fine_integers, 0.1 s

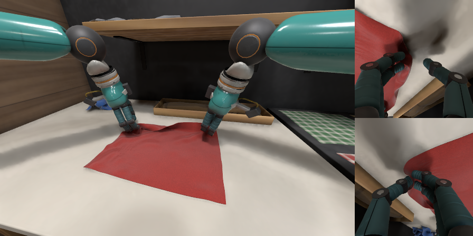R 525 -29 35, 26 17 -95, -90 41 -17, 0, tips 0 -9 146, 12 4 147, -12 4 147. L 523 231 34, 27 -14 -95, 88 43 19, 34, tips 0 26 146, 12 -24 147, -12 -25 147. Base. Head 10 28. Camera 198 16 240, 87 15 -47, 17 -98 0
52515,-2880,3529,-15522,23613,68,0,0,-866,14557,1151,411,14700,-1151,387,14700,52321,23142,3432,15331,23885,429,3401,0,2625,14566,1151,-2429,14659,-1151,-2543,14665,0,0,0,1754,4900

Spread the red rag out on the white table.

52515,-2879,3531,-15518,23614,66,0,0,1819,13034,1152,-1662,13572,-1151,-1724,13504,52304,23241,3732,15329,23887,431,3453,0,2614,14564,1151,-2479,14671,-1151,-2593,14608,0,25,1,1758,4878
